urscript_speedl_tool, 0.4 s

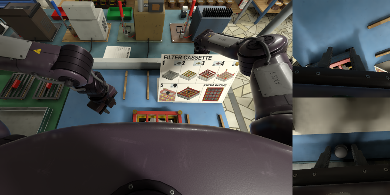R 313 648 500, 0 100 0, -100 0 -3, 48. L -168 485 176, 0 100 0, 49 0 87, 40. Base. Camera 667, 0 91 42, 100 0 0

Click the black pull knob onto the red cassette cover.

speedl(in_tool([0.000, 0.000, -0.001, 0.00, 0.01, 0.00]), a=5) # right
rq_move(237) # right
speedl(in_tool([0.000, 0.000, 0.000, 0.00, 0.00, 0.00]), a=5) # left
rq_move(162) # left
set_base([0.000, 0.000, 0.000])
